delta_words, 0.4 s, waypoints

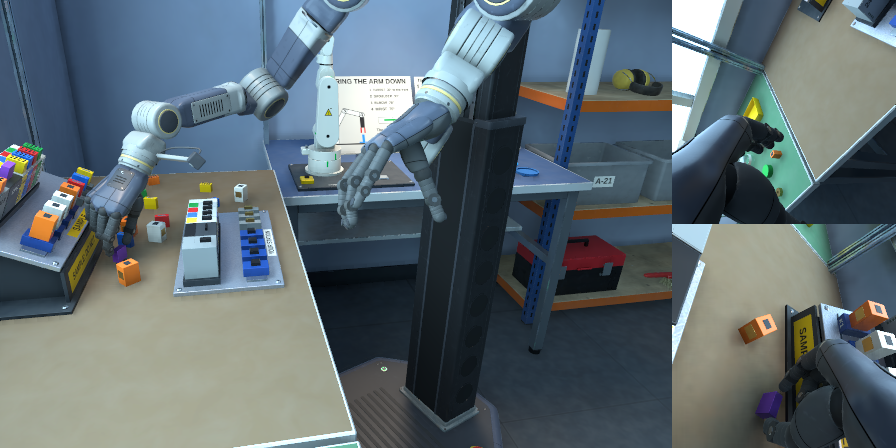R -384 412 821, -23 97 6, -24 0 -97, 18, tips 15 24 125, 15 71 126, 6 43 74, -10 40 66, -21 39 60. L 79 241 577, 7 92 -38, 98 0 19, 96, tips 15 12 123, 21 -106 124, 4 -106 125, -13 -107 122, -28 -104 102. Base. Camera 1244, 1 40 91, 100 -3 0

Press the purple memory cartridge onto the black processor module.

R down 10 tipaway 0 close 18t501510498i501488498m500500500l500500500 L right 0 B500500500
